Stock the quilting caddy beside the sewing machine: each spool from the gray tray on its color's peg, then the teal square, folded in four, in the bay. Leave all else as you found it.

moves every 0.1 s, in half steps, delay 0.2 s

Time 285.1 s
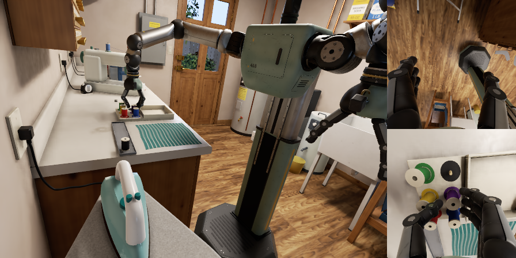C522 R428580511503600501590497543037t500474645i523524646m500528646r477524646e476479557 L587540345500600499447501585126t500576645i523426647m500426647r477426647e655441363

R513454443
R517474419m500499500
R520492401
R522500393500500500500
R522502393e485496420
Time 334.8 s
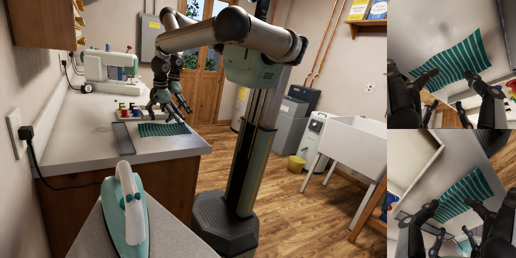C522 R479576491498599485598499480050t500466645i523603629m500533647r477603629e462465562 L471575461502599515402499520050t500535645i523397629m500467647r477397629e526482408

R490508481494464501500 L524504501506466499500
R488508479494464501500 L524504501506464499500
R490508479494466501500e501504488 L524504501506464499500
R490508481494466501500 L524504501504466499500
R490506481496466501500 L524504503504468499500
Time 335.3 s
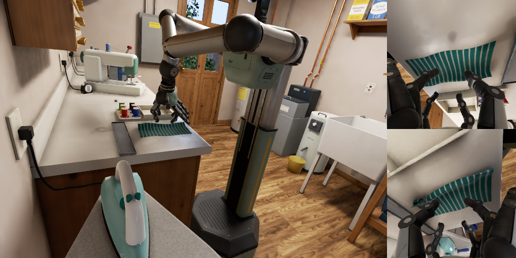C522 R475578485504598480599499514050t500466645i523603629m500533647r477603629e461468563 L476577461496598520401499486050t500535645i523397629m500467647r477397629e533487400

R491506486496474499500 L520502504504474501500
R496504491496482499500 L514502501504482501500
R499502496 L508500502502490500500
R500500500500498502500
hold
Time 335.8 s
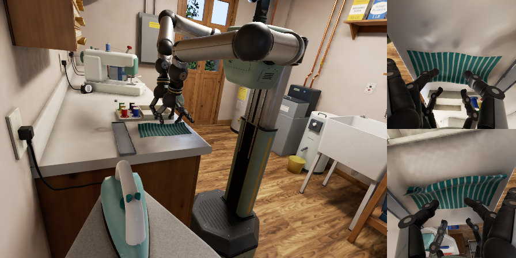C522 R473581480510597478592499539050t500466645i523603629m500533647r477603629e461469560 L481578461490597522408500461050t500535645i523397629m500467647r477397629e539491394

R502498502500500500500
R502498500
hold
hold
hold
R503504503 L500506502
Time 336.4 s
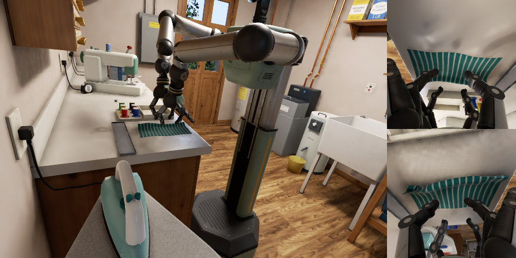C522 R473581480510597478591500541050t500466645i523603629m500533647r477603629e461469560 L481578461490597522409500459050t500535645i523397629m500467647r477397629e539491394

R503516503 L495518503
R504530501 L493532505
R504542501 L493544505
R504542501 L495546505
R502534500 L497536503
R503524503 L502526502
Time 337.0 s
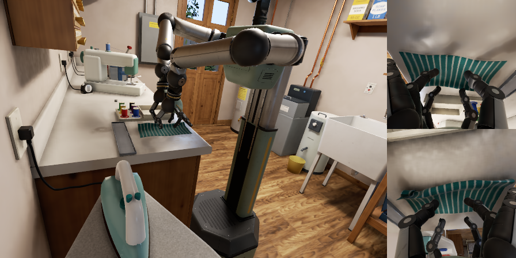C522 R473587480510597478591500540050t500466645i523603629m500533647r477603629e460473558 L479585462490597522409500459050t500535645i523397629m500467647r477397629e537495396

R504512501 L503512503
hold
R502504500
R502502500 L502504498m500499500
hold
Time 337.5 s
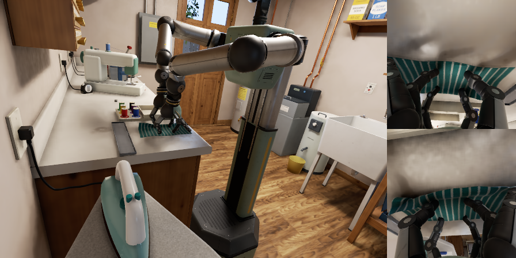C522 R474592480510597477591500541050t500465645i523603629m500532646r477603629e460477557 L479590463489597522409499459049t500535645i523397629m500468647r477397629e536498397

Lm500499500
R502502502m500502501 L504502499
Lm500499500
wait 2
Rt500503500m500497501 Lt500497500m500503500
Rt500505500m500496500 Lt500495500m500505500
Rm500495500
R500502500t500505500 Lt500495500m500505500
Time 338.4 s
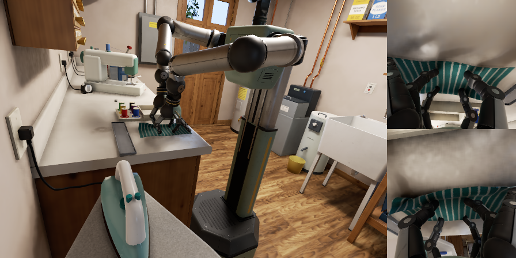C522 R473592480510597477591500541049t500465645i523603629m500532646r477603629e460477557 L479590463489597522409499459049t500534645i523397629m500467646r477397629e536498397

Rt500505500m500495500 L504504501t500495500m500505500
R502500502t500505500
Rt500505500m500495500 L504502501t500495500m500504500
R502502502t500505500m500495500 Lm500504500
Rt500505500 Lt500495500m500504500
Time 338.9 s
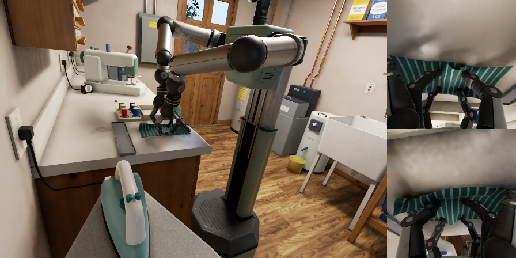C522 R473592480510597477591500541039t500471645i523603629m500528646r477603629e460477557 L479590462489597522409499459037t500529645i523397629m500474646r477397629e536498397

Rt500505500m500496500 Lt500495500m500504500
R504502501502500500500t500505500m500496500 Lm500504500
Rt500505500m500496500 Lt500496500m500504500
R503502503t500506500m500496500 L504504501t500496500m500504500
Rm500496500 Lt500496500m500504500
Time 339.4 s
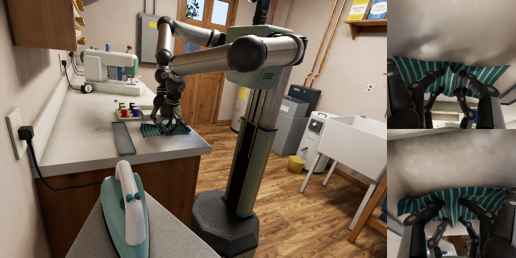C522 R473592480509597478591501540030t500475645i523603629m500523646r477603629e460477557 L479590462489597522409499459026t500524645i523397629m500479646r477397629e536498397

Rt500506499m500496500 Lt500496500m500504500
Rt500506499m500496500 L506502501t500496500m500504500
Rt500506500m500495500 Lm500504500
Rt500505500 Lt500496500m500504500
Rt500505500m500495500 Lm500504500
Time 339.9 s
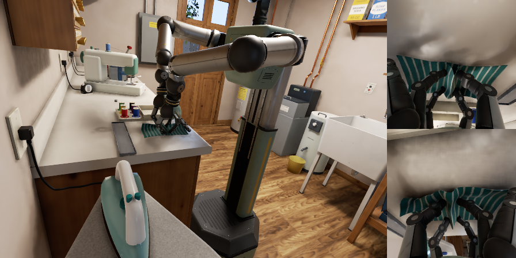C522 R473592480509597478591501540019t500481645i523603629m500517646r477603629e460477557 L479590463489597522409499459016t500519644i523397629m500485646r477397629e536498397

Rt500506500m500495500 L504504501t500497500m500504500
Rm500494500 Lt500497501m500504501
Rt500506499m500494499 Lt500497501m500504501
Rt500507499m500494499 Lt500496501m500505500
R503502503m500494500 L504504499t500495500m500506499
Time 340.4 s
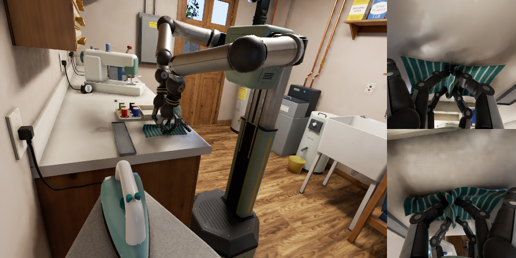C522 R473592480509597478591501540009t500485646i523603629m500512647r477603629e460477557 L479590463489597522409499459007t500515644i523397629m500490647r477397629e536498397

Rt500506500 L504504499t500494499m500507499
Rt500506500m500494500 Lt500498499m500503499
R503504503t500507499m500498499 L504504499t500488495i500502501m500518491r500501501
R503504503t500508497i500499500m500488495r500499501 Lt500478489i500504504m500532480r500504504
R503504503t500519490i500497503m500472484r500494505 L504502501t500471483i500506505m500540470r500507506
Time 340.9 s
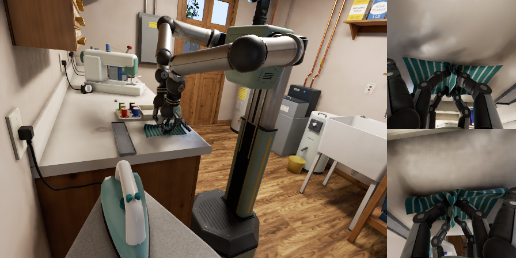C522 R473592480509597478591501540001t500490646i523603629m500508648r477603629e460477557 L479590463489597522409499459003t500513646i523397629m500492648r477397629e536498397

Rt500527483i500494505m500460472 Lt500472484i500506505r500507506
Rt500529482i500494505m500457469r500494505 L504502499i500506505m500540471r500507505
Rt500529482i500492506r500494505 Li500506505r500507505
Ri500494504r500494505 Li500507505
Ri500497502r500493505 Li500505503r500506504
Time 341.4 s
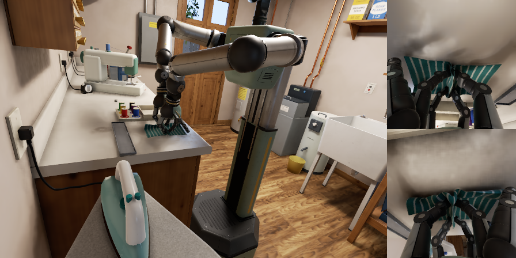C522 R473592480509597478591500540000t500491646i523596635m500508647r477597633e460477557 L479590463490597522409500459000t500511645i523405635m500493647r477406636e536498397

Rr500493504 Li500503502r500505503
Ri500502499r500496503 Li500503502
R502494502r500495503 L504494499i500504502r500503502
R503476503r500495503 L504476501i500502501r500503502
R503452503t500527484i500501499m500459472r500498501 L502452500i500502501
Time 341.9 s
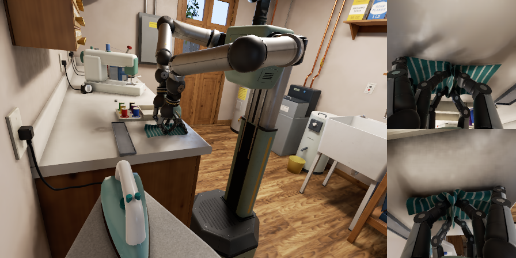C522 R473592480510597478591500540000t500491646i523587642m500508647r477588640e460477557 L479590463490597522409500459000t500511645i523412640m500493647r477414642e536498397

R503432503t500522488i500499500m500466480r500497501 L502432500500502500500i500503502r500501500
R502418500t500516492i500499501m500475487r500497502 L502418502r500499499
R502416500t500515493i500496502m500476488r500496502e513446515 L502416502498500498500i500502501r500500499
R504418501 L502420502498500498500i500500499r500502501
R502418498i500498501r500500499 L500418502i500499499r500504502e502438502
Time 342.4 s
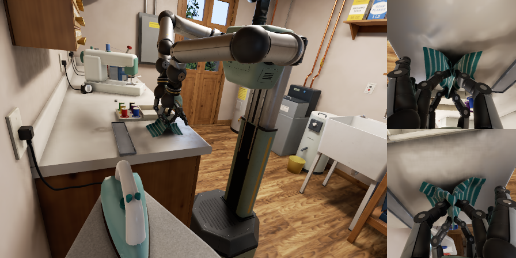C522 R473578480509597478592500540000t500491646i523587641m500508647r477583643e461468561 L479576463490597523408500460000t500511645i523416643m500494647r477417643e537491395

R502426498i500498501r500500499 L500426500i500502501r500504502e503430507
R504440501i500497501r500499500 L502440502i500504502
R504460501i500498501r500497501 L502460502r500502501
R502482500i500498501 L500480502r500502501
Ri500497501 Li500502500
